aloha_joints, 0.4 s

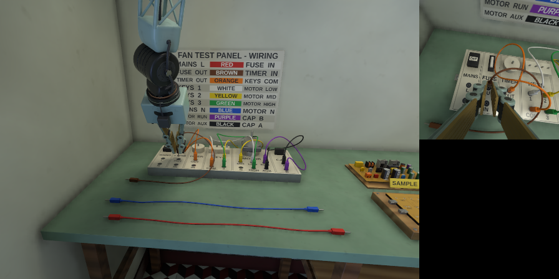R joints 48 55 105 83 -20 -45, 540 -738 93, 0 -50 -87, -100 0 0, 11. Torso joints 241. Base. Camera 361 2 416, 8 -93 -36, -100 -8 1
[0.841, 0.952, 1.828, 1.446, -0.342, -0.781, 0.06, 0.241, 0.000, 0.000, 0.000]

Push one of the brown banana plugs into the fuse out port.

[0.842, 0.959, 1.827, 1.428, -0.340, -0.764, 0.00, 0.241, 0.000, 0.000, 0.000]
